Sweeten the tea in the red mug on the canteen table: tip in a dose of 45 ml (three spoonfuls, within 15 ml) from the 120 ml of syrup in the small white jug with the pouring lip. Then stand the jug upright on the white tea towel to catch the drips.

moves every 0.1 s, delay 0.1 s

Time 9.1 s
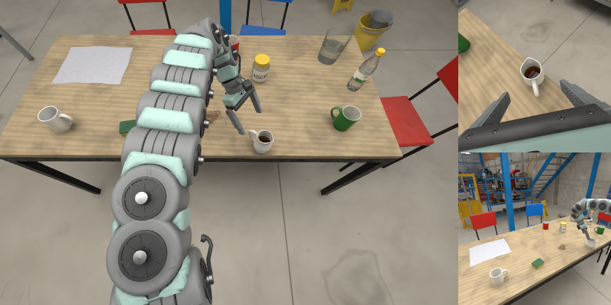C565 R523660355541586471442500418110e482571329

R505510496e501508498
R511519492e500518494
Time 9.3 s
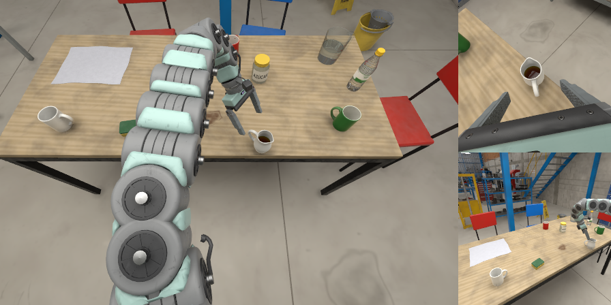C565 R523660355541586471442500418110e482571329

R517528488
R520532487
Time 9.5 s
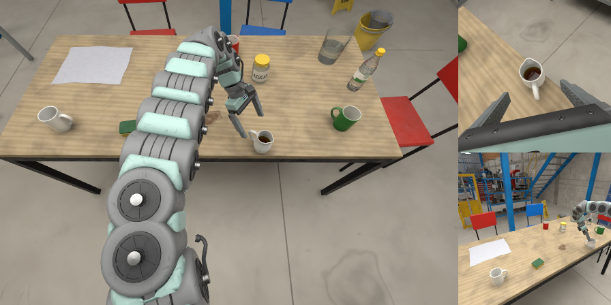C565 R527666352541586471442500418110e483577327

R521532487
R518533488501499501500e506531490
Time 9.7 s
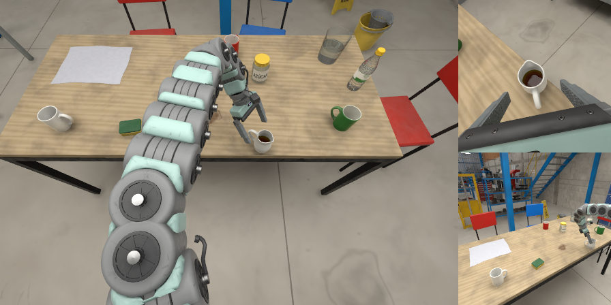C565 R531673350541586471442500418110e486581327

R516532489
R515530489e510520495
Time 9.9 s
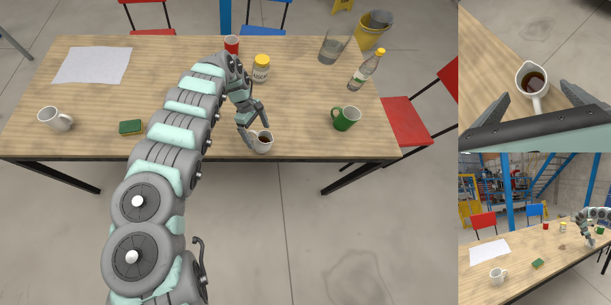C565 R535680347540587471443499418110e487589325

R513523493
R509518495
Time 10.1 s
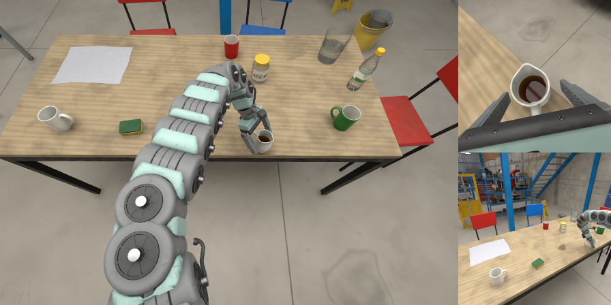C565 R537686346541587471443499418110e489592324

R506515495
R505510496
